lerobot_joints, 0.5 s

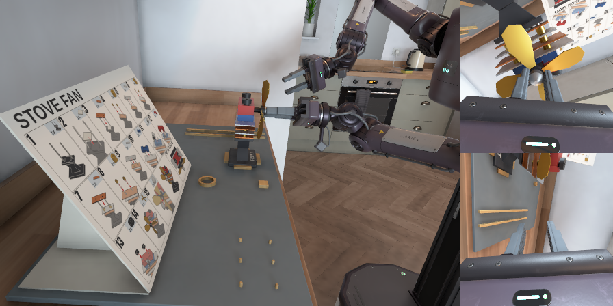R joints 133 40 -147 126 -10 -44 -143, 581 -115 204, 89 24 -40, 34 23 91, 34. L joints 43 28 -78 97 57 -40 0, 653 65 161, 100 -3 0, 3 87 49, 23. Torso joints 776. Base. Camera 758 852 381, 0 -91 -40, -100 -2 5
{"right_j1.pos": 132.5, "right_j2.pos": 40.2, "right_j3.pos": -146.8, "right_j4.pos": 126.5, "right_j5.pos": -9.9, "right_j6.pos": -44.2, "right_j7.pos": -142.6, "right_grip.pos": 31, "left_j1.pos": 43.0, "left_j2.pos": 28.1, "left_j3.pos": -78.0, "left_j4.pos": 96.8, "left_j5.pos": 57.1, "left_j6.pos": -40.0, "left_j7.pos": 0.3, "left_grip.pos": 21, "t1.pos": 776.1, "forward.pos": 0.0, "left.pos": 0.0, "turn_left.pos": 0.0}

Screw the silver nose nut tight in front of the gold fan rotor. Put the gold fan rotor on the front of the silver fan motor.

{"right_j1.pos": 132.5, "right_j2.pos": 40.1, "right_j3.pos": -146.8, "right_j4.pos": 126.2, "right_j5.pos": -9.9, "right_j6.pos": -44.0, "right_j7.pos": -142.7, "right_grip.pos": 31, "left_j1.pos": 56.0, "left_j2.pos": 30.0, "left_j3.pos": -94.4, "left_j4.pos": 95.6, "left_j5.pos": 60.8, "left_j6.pos": -47.7, "left_j7.pos": -49.6, "left_grip.pos": 16, "t1.pos": 776.0, "forward.pos": -0.1, "left.pos": -0.1, "turn_left.pos": 0.0}
